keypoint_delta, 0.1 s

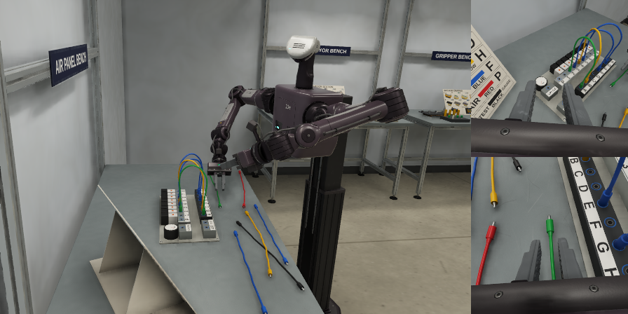R -37 674 1684, 7 68 -73, -100 0 -9, 21. L -1 396 1194, -69 47 54, 61 0 79, 33. Base. Camera 742, 2 30 95, 100 -5 0

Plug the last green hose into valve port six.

R500504496501501500501501500 B500500500
